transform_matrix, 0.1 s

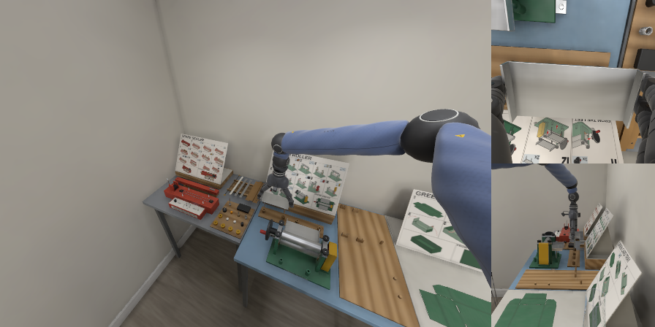R 788 154 154, 0 1 -100, -1 100 1, 152, tips 0 -92 177, 15 88 178, -15 88 178. Base. Camera 140 35 829, 75 35 -56, 42 -91 0
matrix: -1.000 -0.015 0.001 0.788 -0.015 1.000 0.007 0.154 -0.001 0.007 -1.000 0.154; gripper: 0.152; thumb: 0.000 -0.092 0.177; index: 0.015 0.088 0.178; middle: -0.015 0.088 0.178
base: 0.000 0.000 0.000

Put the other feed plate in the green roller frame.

matrix: -1.000 -0.015 0.001 0.788 -0.015 1.000 0.008 0.154 -0.001 0.008 -1.000 0.197; gripper: 0.143; thumb: 0.000 -0.066 0.185; index: 0.015 0.068 0.184; middle: -0.015 0.069 0.184
